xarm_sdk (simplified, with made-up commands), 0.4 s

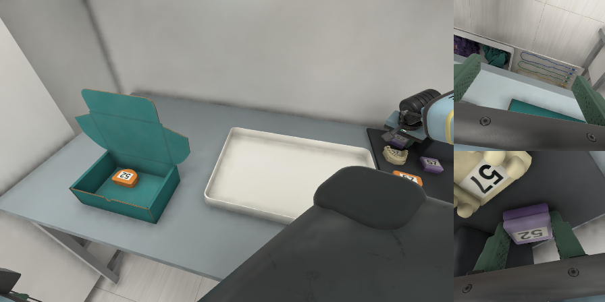R 239 -886 882, 1 -49 -87, 100 4 -1, 48. L 362 133 985, 1 -25 -97, 77 62 -15, 110. Base. Head -37 44. Camera 155 -50 1367, 58 -43 -69, -60 -80 0
right.set_servo_cartesian([239.0, -885.7, 881.9, -179.3, 29.7, 92.4])
right.set_gripper_position(367)
left.set_servo_cartesian([362.1, 132.7, 985.1, -171.3, 11.5, 130.4])
left.set_gripper_position(850)
base.move(0.0, 0.0, 0.0)
head.move(-36.8, 43.5)

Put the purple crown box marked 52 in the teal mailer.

right.set_servo_cartesian([267.7, -856.7, 926.2, -179.4, 29.7, 92.7])
right.set_gripper_position(332)
left.set_servo_cartesian([362.0, 132.7, 985.0, -171.3, 11.5, 130.4])
base.move(0.0, -0.1, 0.0)
head.move(-36.7, 43.5)
